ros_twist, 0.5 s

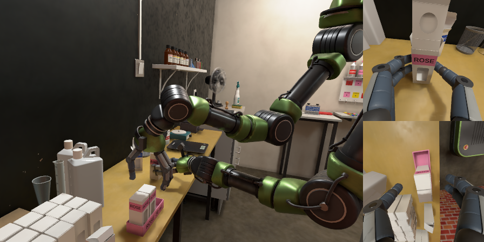R 598 169 126, 1 1 -100, -100 4 -1, 87, tips 0 -53 146, 12 52 147, -12 52 147. L 667 -62 57, 97 -1 -26, -1 -100 0, 36, tips 0 26 145, 12 -27 147, -12 -27 147. Base. Camera 347 675 422, 30 -93 -21, -95 -31 5

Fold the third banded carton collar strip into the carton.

right_twist: {linear: {x: -0.022, y: -0.066, z: 0.010}, angular: {x: -0.01, y: 0.00, z: -0.67}}
right_gripper: {position: 0.090}
right_thumb: {thumb_x: 0.000, thumb_y: 0.000, thumb_z: 0.000}
right_index: {index_x: 0.000, index_y: 0.000, index_z: 0.000}
right_middle: {middle_x: 0.000, middle_y: 0.000, middle_z: 0.000}
left_twist: {linear: {x: -0.053, y: 0.142, z: -0.004}, angular: {x: 0.00, y: 0.00, z: 0.00}}
left_gripper: {position: 0.021}
left_thumb: {thumb_x: 0.000, thumb_y: 0.000, thumb_z: 0.000}
left_index: {index_x: 0.000, index_y: 0.000, index_z: 0.000}
left_middle: {middle_x: 0.000, middle_y: 0.000, middle_z: 0.000}
cmd_vel: {linear: {x: 0.000, y: 0.000}, angular: {z: 0.000}}
